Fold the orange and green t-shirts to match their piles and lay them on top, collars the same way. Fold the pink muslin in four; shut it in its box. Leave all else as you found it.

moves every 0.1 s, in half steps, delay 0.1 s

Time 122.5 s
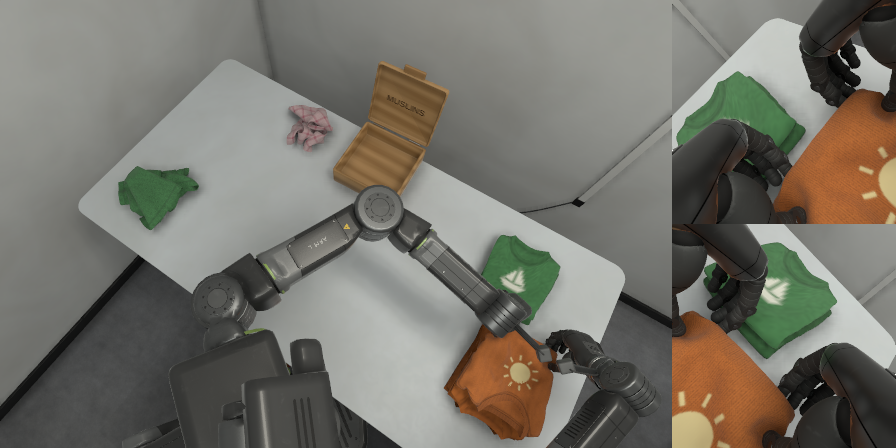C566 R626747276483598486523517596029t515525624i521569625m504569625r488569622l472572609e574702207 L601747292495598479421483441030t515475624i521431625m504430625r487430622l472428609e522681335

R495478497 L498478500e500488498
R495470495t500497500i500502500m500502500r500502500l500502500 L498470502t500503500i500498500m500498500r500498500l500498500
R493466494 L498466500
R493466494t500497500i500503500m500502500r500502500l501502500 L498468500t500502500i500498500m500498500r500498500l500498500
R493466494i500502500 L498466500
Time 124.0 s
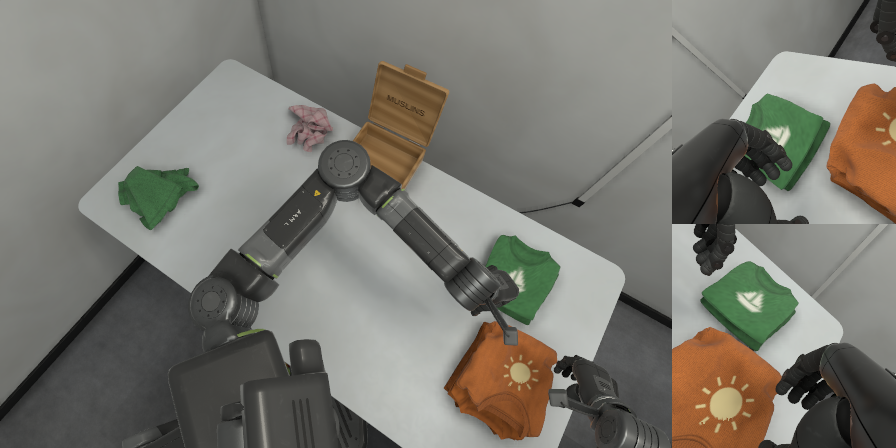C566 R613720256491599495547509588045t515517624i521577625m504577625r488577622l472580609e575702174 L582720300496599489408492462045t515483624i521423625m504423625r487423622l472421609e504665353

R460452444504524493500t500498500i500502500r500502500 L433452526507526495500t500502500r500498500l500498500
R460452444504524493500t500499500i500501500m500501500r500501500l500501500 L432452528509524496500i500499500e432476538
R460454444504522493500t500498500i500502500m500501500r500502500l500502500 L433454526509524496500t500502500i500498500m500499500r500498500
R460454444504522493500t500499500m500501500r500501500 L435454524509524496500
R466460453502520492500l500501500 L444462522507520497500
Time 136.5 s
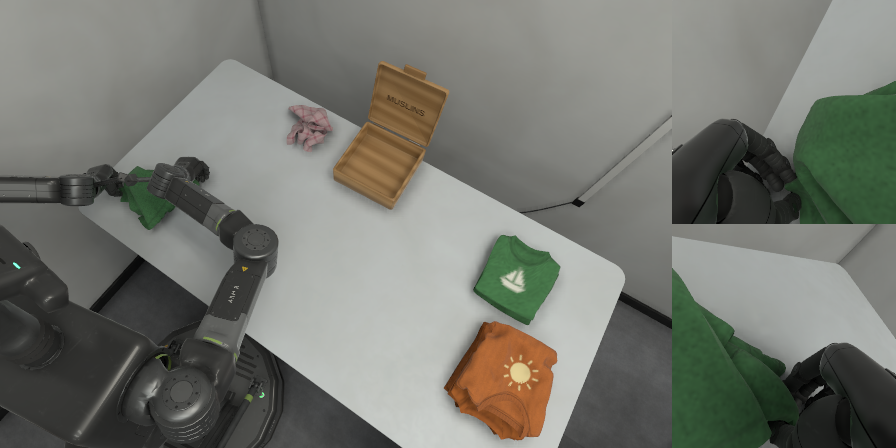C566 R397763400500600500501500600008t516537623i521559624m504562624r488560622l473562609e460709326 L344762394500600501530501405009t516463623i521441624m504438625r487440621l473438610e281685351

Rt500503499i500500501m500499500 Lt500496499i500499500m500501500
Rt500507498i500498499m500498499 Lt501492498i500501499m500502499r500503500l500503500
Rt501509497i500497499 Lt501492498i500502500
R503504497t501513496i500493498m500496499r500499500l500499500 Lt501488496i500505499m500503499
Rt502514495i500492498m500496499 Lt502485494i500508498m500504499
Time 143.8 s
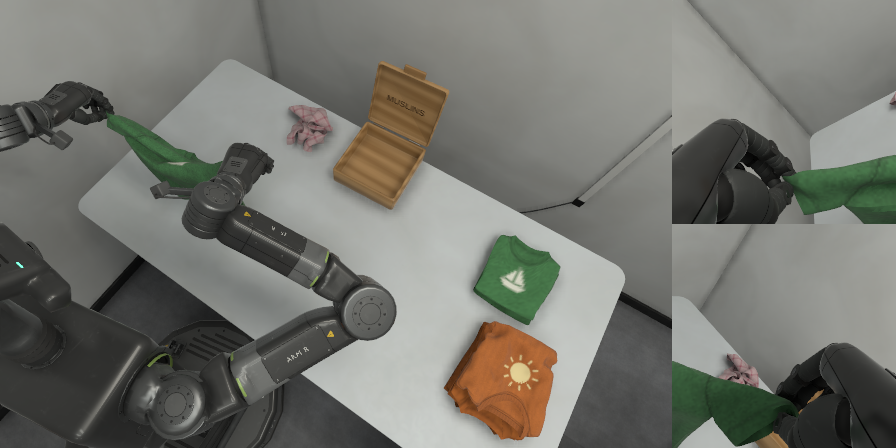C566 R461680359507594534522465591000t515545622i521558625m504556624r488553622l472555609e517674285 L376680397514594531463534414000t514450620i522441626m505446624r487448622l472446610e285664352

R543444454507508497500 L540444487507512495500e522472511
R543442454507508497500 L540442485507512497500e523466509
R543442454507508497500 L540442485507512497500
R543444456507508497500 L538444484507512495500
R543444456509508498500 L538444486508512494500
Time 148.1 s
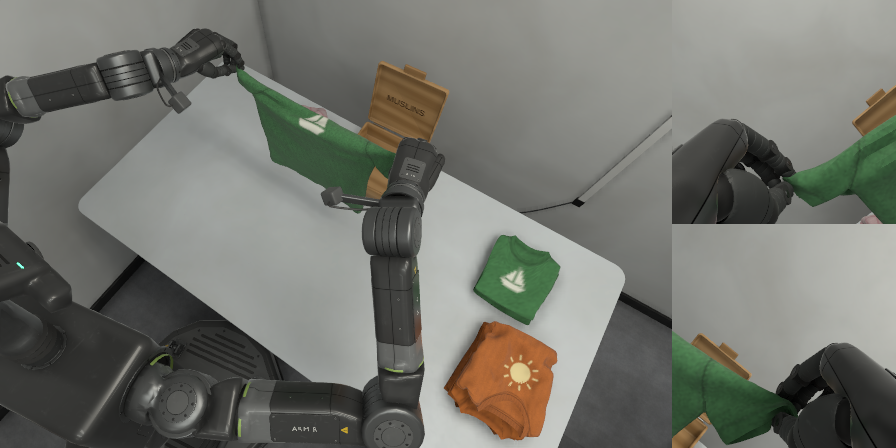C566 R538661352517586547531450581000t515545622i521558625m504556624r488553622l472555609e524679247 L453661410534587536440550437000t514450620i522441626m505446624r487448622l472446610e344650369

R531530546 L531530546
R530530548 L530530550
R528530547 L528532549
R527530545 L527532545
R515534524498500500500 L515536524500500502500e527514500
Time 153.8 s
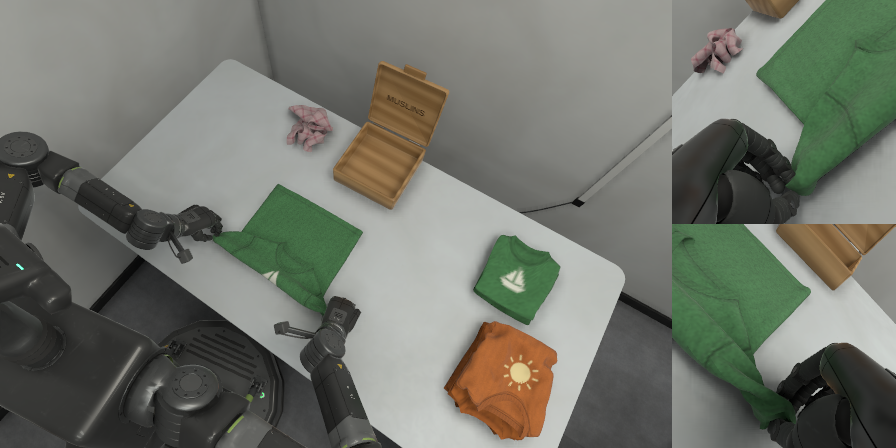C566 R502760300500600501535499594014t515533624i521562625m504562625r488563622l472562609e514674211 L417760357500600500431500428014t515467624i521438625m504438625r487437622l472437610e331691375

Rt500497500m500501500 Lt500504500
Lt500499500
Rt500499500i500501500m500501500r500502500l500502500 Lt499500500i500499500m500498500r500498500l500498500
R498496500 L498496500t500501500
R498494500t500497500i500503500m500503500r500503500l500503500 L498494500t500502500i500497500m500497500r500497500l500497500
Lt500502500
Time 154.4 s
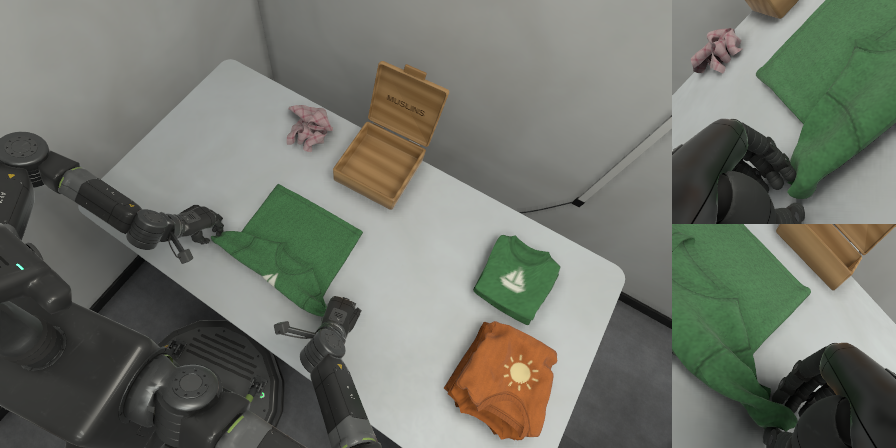C566 R502760300500600501535499594021t515529624i521564625m504565625r488566622l472567609e514673211 L417760357500600500431500428021t515472624i521435626m504435625r487434622l472433610e331691375

R498494500t500497500i500503500m500503500r500503500l500503500 L498494500t500503500i500497500m500497500r500497500l500497500
R498492500 L498492500
R498490500t500497500i500503500m500503500r500503500l500503500 L498492502t500503500i500497500m500497500r500497500l500497500
R498492500 L498494502
R498486500t500497500i500503500m500503500r500503500l500503500 L498486500t500503500i500497500m500497500r500497500l500497500
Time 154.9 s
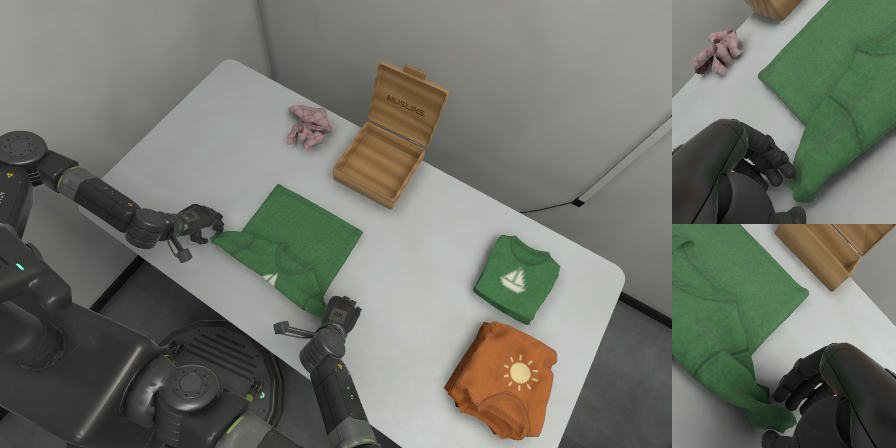C566 R502758300500600501535499594029t515525624i521569625m504569625r488569622l472571609e514673210 L417758357500600500431500428029t515475624i521431626m504431625r487430622l472429610e331690375

R498476500 L498476500
R498468500t500497500i500503500m500503500r500503500l500503500 L498468500t500503500i500497500m500497500r500497500l500497500
R498464500 L498464500
R498464500t500497500i500503500m500503500r500503500l500503500 L498464498t500503500i500497500m500497500r500497500l500497500e500474502
R498464502 L498464500e500474502
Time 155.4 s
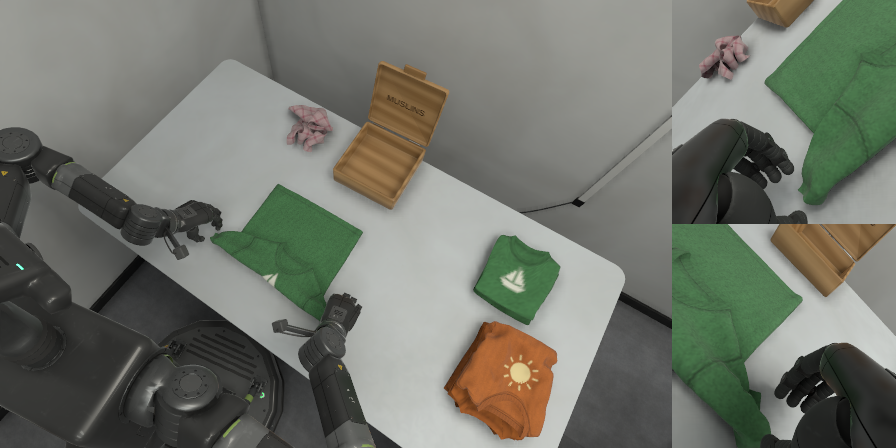C566 R502752300500600501535499593036t515521624i521572625m504573625r488573622l472575609e511669207 L417752357500600500431500428036t514478624i521427626m504427625r487427622l472425610e330686375

R501466513496498501500t500496500i500504500m500504500r500504500l500504500 L511466505498502502500t501504500i500496500m500496500r500496500l500496500e510472502
R503464533489494504500 L531466515494506507500
R505464550483492504500t500495500i500505500m500505500r500505500l500505500 L550464522489510512500t500505500i500496500m500496500r500496500l501495500
R504466556483492504500r500503500 L556466525487512513500t500504500i500497500m500497500r500497500
R502464556483490504500t500495500i500504500m500504500r500504500l500505500 L556464525489512512500t500505500i500496500m500496500r500496500l500496500
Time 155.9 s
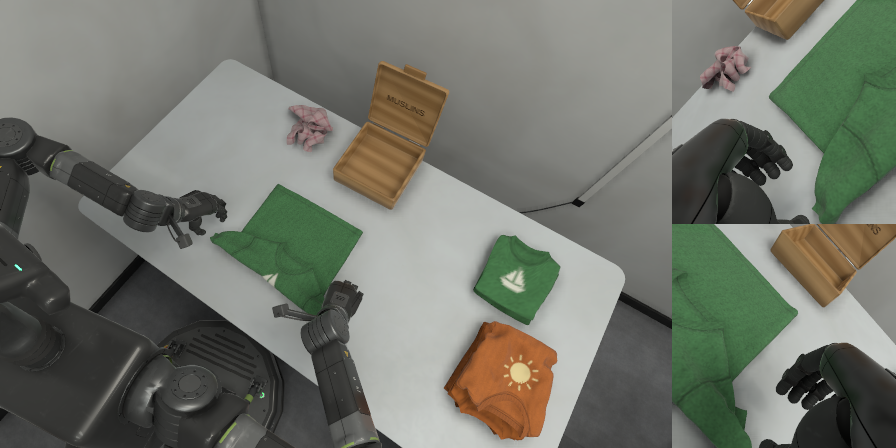C566 R503743307498600492532508595047t515516624i521578625m504578625r488579622l472580610e516675215 L424743360493600495428492431046t515484624i521422626m504422625r487422622l472420610e338678376

R500462555483490504500i500503500m500503500r500503500 L554462523489512512500t500504500i500496500m500496500l500497500
R500462553482492506500t500495500i500504500m500504500r500504500l501504500 L555462521487512511500t500504500i500496500m500496500r500496500l500496500
R502462554483492504500i500504500m500504500r500504500l501503500 L554462523487512511500t500504500i500496500m500496500r500496500l500496500
R503470542485492503500 L541470518492508508500
R499482520 L519484506497504505500
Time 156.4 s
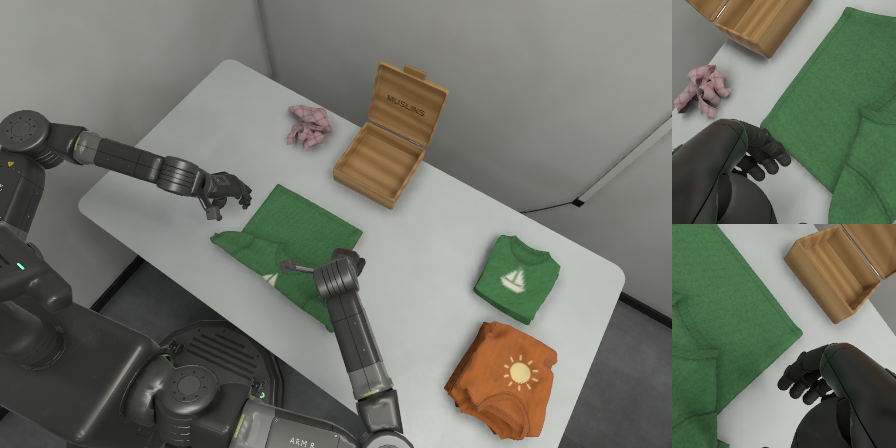C566 R504734321494597476523524594058t514510624i521584625m504584625r487584622l473587610e523688235 L439734366481597485423476441058t515490624i521417626m504416625r487416622l472413610e352673374

hold
hold
hold
hold
hold
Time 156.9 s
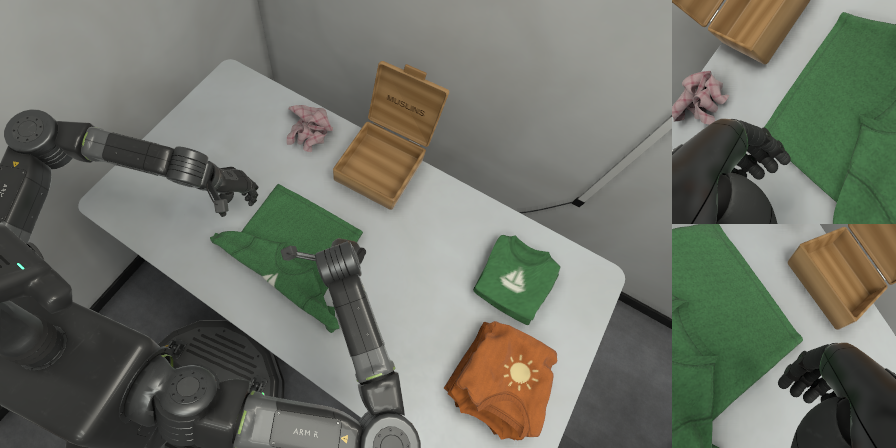C566 R504733322494596474522526594059t514510624i521584625m504585625r487585622l473587610e523689236 L440733366479597485422474442060t515491624i521416626m504415625r487415622l472413610e353673374

R498500502 L498500502
hold
hold
hold
R497496503 L495498503 B500500499
R493496513500498500500 L490498508500498500500 B498499497
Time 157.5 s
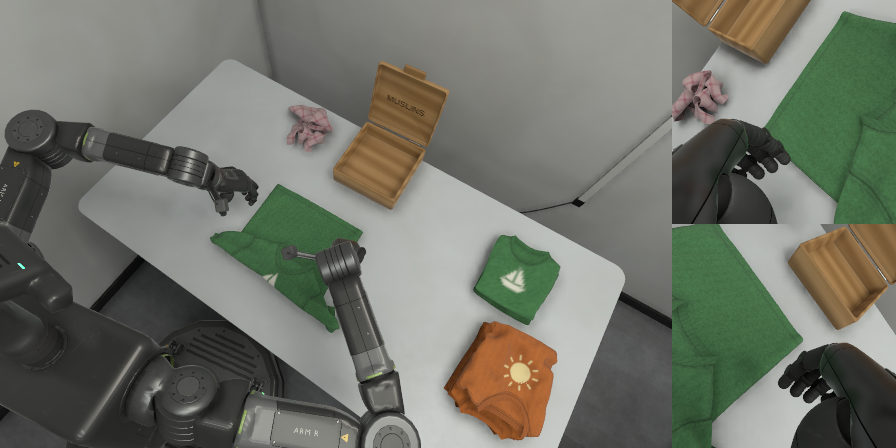C566 R504733322494596474522526594059t514510624i521584625m504585625r487585622l473587610e523689237 L440733367479597485422474442060t515491624i521416626m504415625r487415622l472413610e353673374

R489498522 L484498515 B496497493
R483498531500496500500 L477498519500496500500e477496503 B494495489
R479498538500494500500e503514550 L472498524500494498500e470494504 B493494486
R477498548500492500500 L468498534500492500500 B491494484
R473496557500492498500 L462498541500492500500 B489493482
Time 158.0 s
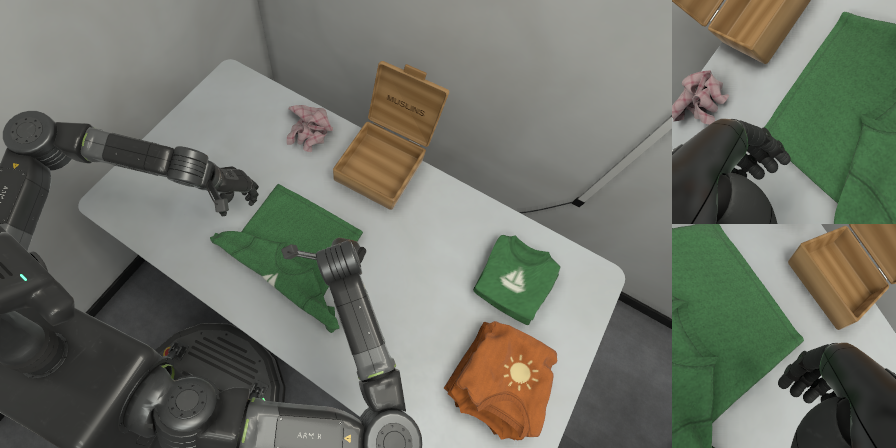C566 R504733323494596474522527594059t514510624i521584625m504585625r487585622l473587610e524693238 L440733367480597485423474442060t515491624i521416626m504415625r487415622l472413610e352672373

R470496561500492500500 L457498544500492500500 B489492480
R469496563502492500500 L455496543500492500500 B489491479
R470498567502492500500 L457498546500492500500 B488491478
R469498565500490498500 L457498546502490500500 B488492478
R470496561500490498500 L458496542502490500500 B488492479
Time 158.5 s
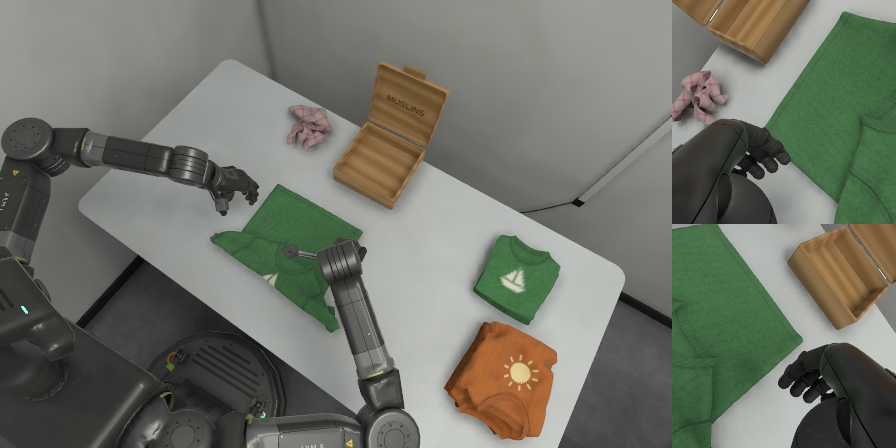C566 R504733323494596474522527594059t514510624i521584625m504585625r487585622l473587610e523698239 L440733367479597485423474442060t515491624i521416626m504415625r487415622l472413610e352673369

R470498559500492500500 L458498540500492500500 B489492481
R474498551502494500500 L463498535500494500500e467498501 B490493483
R480498543502494498500 L471498530500494500500e473496500 B492495486
R482498535 L476498525e482496500 B494496488
R486496524500496500500 L484498517500496500500 B496497492
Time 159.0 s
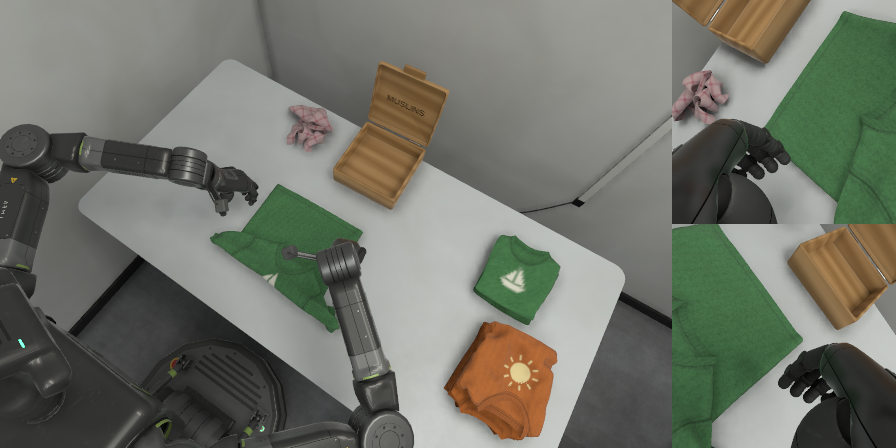C566 R504733322494597475522526594059t514510624i521584625m504585625r487585622l473587610e521699238 L440733366479597485422474442060t515491624i521416626m504415625r487415622l472413610e352673365

R493496513 L490498510 B498498495
R497498505
hold
hold
hold
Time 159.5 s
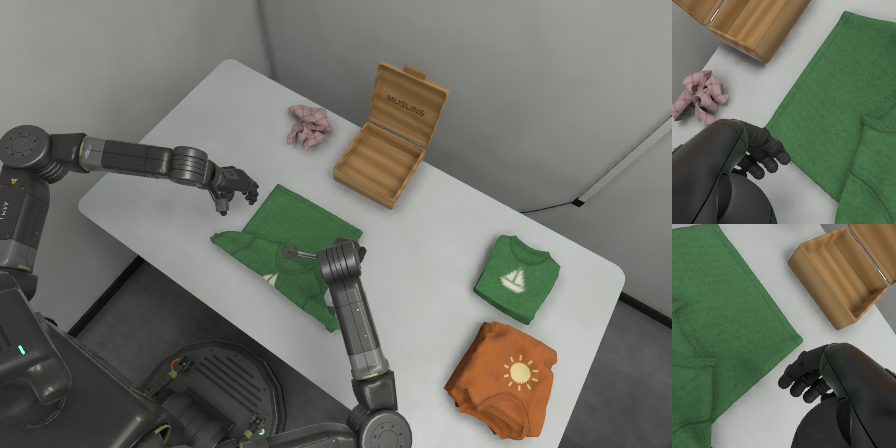C566 R504733323494597475522526594059t514510624i521584625m504585625r487585622l473587610e521700238 L440733367479597485423474442060t515491624i521416626m504415625r487415622l472413610e352673365

hold
R481514510494498501500 L520514486497502505500
R466530521487498503500 L541530474491502510500
R459538528485498503500 L552540471491502512500
R461538526485496503500 L552538471491504512500
R458536523485496503500 L550538468491504512500
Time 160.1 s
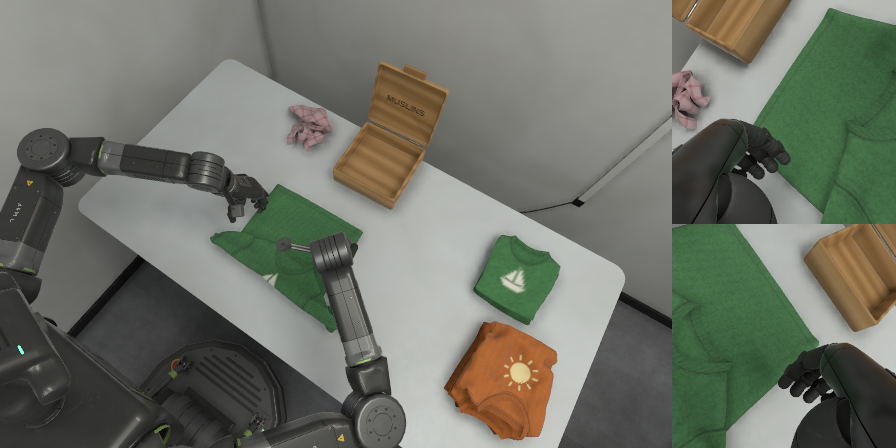C566 R497740327493594466520535592059t515510624i521584625m504585625r487585622l473587610e517702248 L448740362472594480424466445060t515491624i521416626m504415625r487415622l472413610e366677364

R460536524487498503500 L548538468491504512500
R472532514491498502500 L530532478
R487528503 L509528490e520510494
R497524497 L497524497
R497524495 L495524497
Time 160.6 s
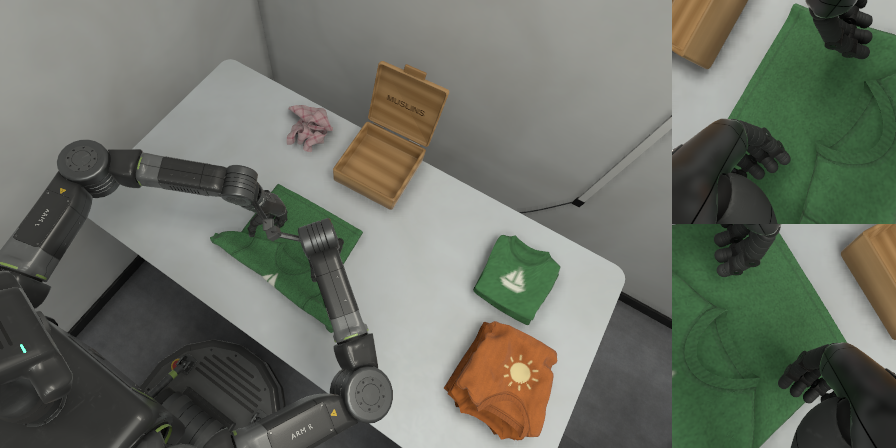C566 R491748330491590458517543589059t515510624i521584625m504585625r487585622l473587610e513706254 L456749357465591476426458448060t515491624i521416626m504415625r487415622l472413610e376681361

R497524495 L497524497
R497524497 L497524497
R497526497 L497526497
R497522497 L497524497
R498512498 L497514497
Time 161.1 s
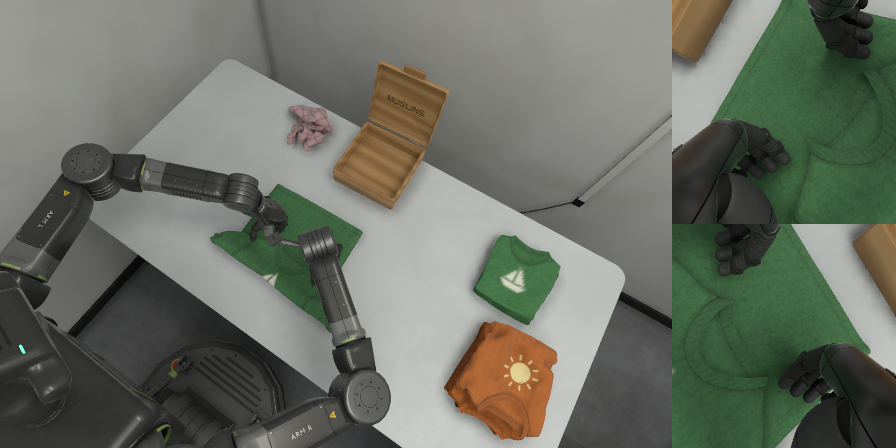C566 R490755330491590458517543589059t515510624i521584625m504585625r487585622l473587610e513709253 L455755356465591476425458448060t515491624i521416626m504415625r487415622l472413610e376685361

R498504498
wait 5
R498496498 L498496498
hold
L498496498
hold
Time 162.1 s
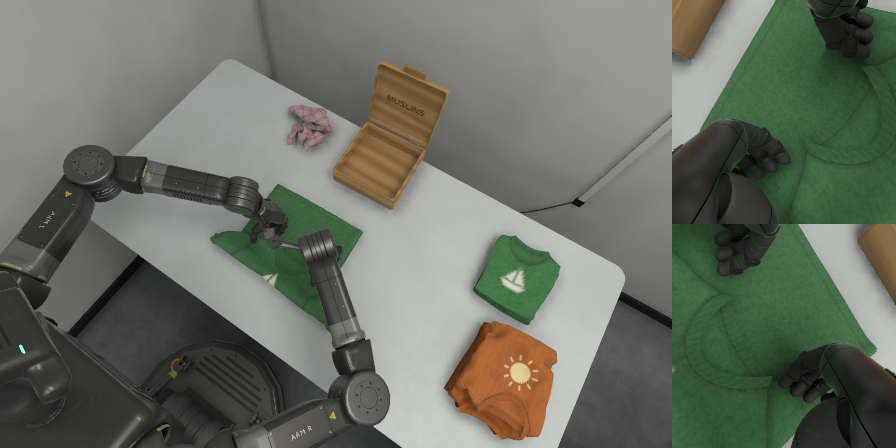C566 R490757329491591458517542589059t515510624i521584625m504585625r487585622l473587610e513710252 L455756356465591476425458448060t515491624i521416626m504415625r487415622l472413610e376685361

hold
R492498488 L492498488
R485498478 L485498478
R482498471 L480498473
R481496473500500498500 L481498473
R481498475 L483498474
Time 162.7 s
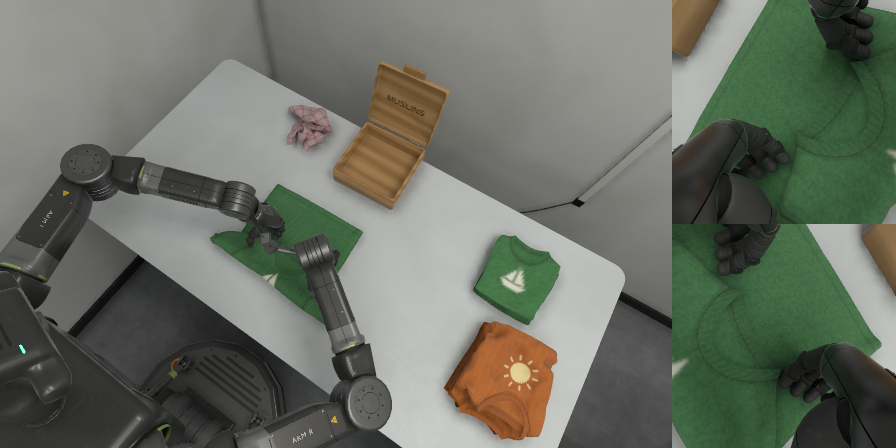C566 R488757325492591459517542589059t515510624i521584625m504585625r487585622l473587610e514710249 L453756351466591476425458448060t515491624i521416626m504415625r487415622l472413610e374685362

R481500473e507498485 L481498475498500502500e493494503
R481500473 L481498475
R483498474 L481498473
R481498473 L481500473
R483498476 L483500476
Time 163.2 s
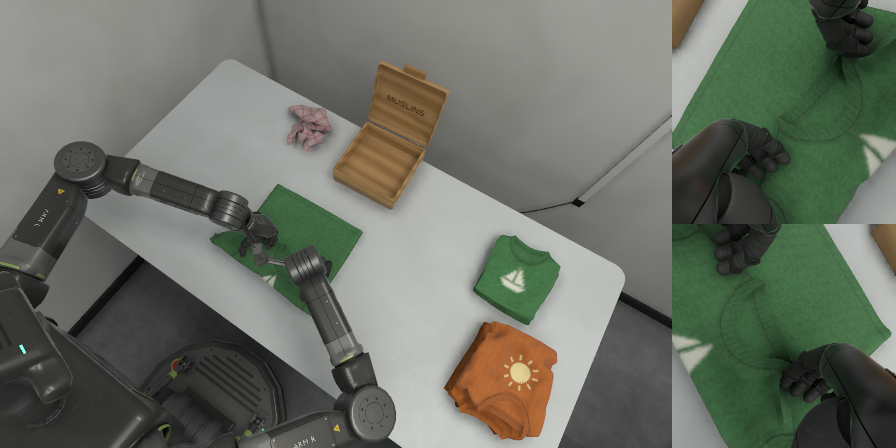C566 R483757318492591459518542589060t515510624i521584625m504585625r487585622l473587610e515711245 L448757345465590476426457449060t515491624i521416626m504415625r487415622l472413610e371684363

R489498485500502500500 L488498483
hold
L498498500
R498498500
hold
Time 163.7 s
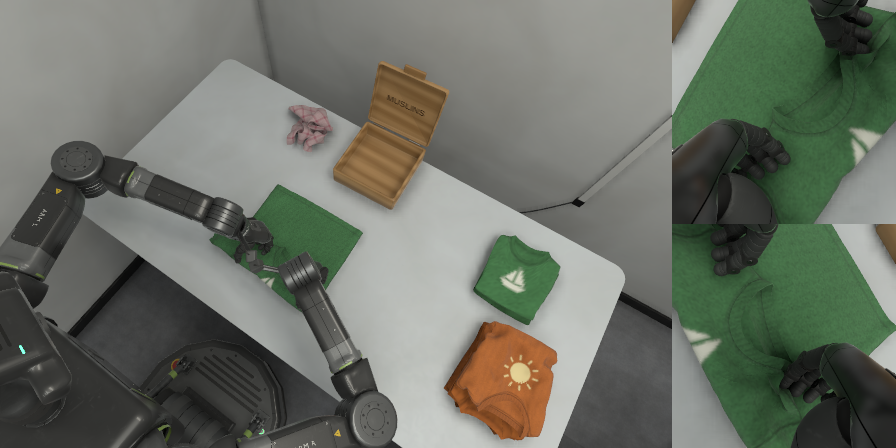C566 R482757316492591459518542589060t515510624i521584625m504585625r487585622l473587610e516711243 L446757342465590475426457449060t515491624i521416626m504415625r487415622l472413610e370684363

hold
L498494508500506500500
L497490522500512498500
L497486530500514498500
L497486532502516498500
